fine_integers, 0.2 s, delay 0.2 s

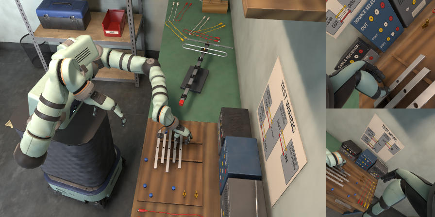R 483 -266 455, 0 0 -100, 100 0 0, 81, tips 13 -10 103, 18 89 104, 3 90 105. L 676 -21 59, 0 0 -100, -98 -21 0, 21, tips 13 -23 104, 18 -56 105, 3 -55 105. Base. Camera 814 -737 1134, -20 62 -76, 95 30 -1
48274,-26623,45456,-22205,-22161,-1,8060,1263,-1037,10329,1783,8901,10427,340,8965,10527,67621,-2115,5859,-24449,19726,57,2063,1286,-2254,10408,1825,-5603,10542,295,-5550,10515,0,0,0

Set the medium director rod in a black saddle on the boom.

48316,-26605,45446,-22206,-22162,-6,8060,1258,-1031,10331,1785,8895,10429,337,8960,10529,67584,-2171,3430,-24442,19730,46,2008,1281,-2254,10404,1823,-5608,10541,293,-5555,10512,1,0,0
